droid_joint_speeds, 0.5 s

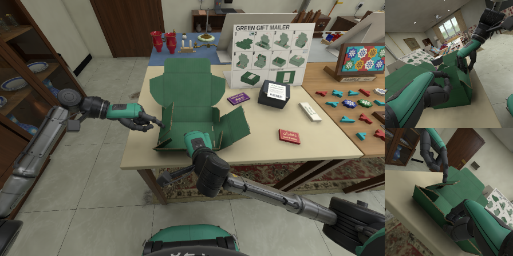R joints 28 33 -63 133 -15 -83 58, 400 -17 842, 31 1 -95, 93 19 31, 0, tips 16 40 124, 22 53 125, 4 50 124, -12 46 121, -27 50 109. L joints 27 37 -14 101 94 -81 -48, 454 137 883, -10 -38 -92, -27 90 -35, 0, tips 33 -78 95, 29 -109 122, 6 -40 64, -10 -37 59, -22 -37 54. Torso joints 236. Base. Head -3 43. Camera 139 -4 1282, 63 -4 -77, -5 -100 1

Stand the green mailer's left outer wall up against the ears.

[0.00, 0.00, 0.00, 0.00, 0.00, 0.00, 0.00, 1.00, 0.000, 0.000, 0.000, 0.000, 0.000, 0.000, 0.000, 0.000, 0.000, -0.002, 0.000, 0.003, 0.000, 0.000, 0.000, 0.03, 0.10, 0.08, -0.04, 0.09, -0.12, -0.02, 1.00, 0.000, 0.000, 0.000, 0.000, -0.008, -0.003, 0.000, 0.000, 0.000, 0.000, 0.000, 0.000, 0.000, 0.000, 0.000, 0.000, 0.000, 0.000, 0.000, 0.00, 0.00]
